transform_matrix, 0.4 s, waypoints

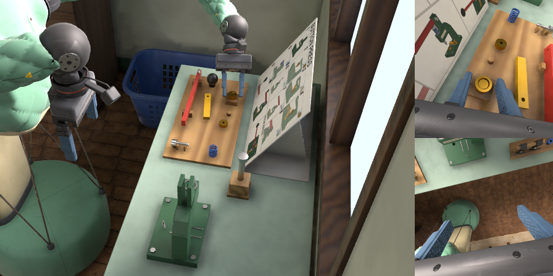R 504 -465 372, 0 0 -100, 0 -100 0, 110. L 744 99 44, 13 -76 -64, -98 -17 0, 41. Base. Camera 870 -1140 1122, -11 69 -72, 98 19 3
right matrix: 1.000 0.001 -0.001 0.504 0.001 -1.000 0.001 -0.465 -0.001 -0.001 -1.000 0.372; gripper: 0.110
left matrix: 0.113 -0.985 0.131 0.744 -0.632 -0.173 -0.756 0.099 0.767 0.003 -0.642 0.044; gripper: 0.041
base: 0.000 0.000 0.000

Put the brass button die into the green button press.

right matrix: 1.000 0.001 -0.002 0.504 0.001 -1.000 0.001 -0.465 -0.002 -0.001 -1.000 0.371
left matrix: 0.113 -0.985 0.130 0.744 -0.632 -0.172 -0.755 0.098 0.766 0.003 -0.642 0.044; gripper: 0.001
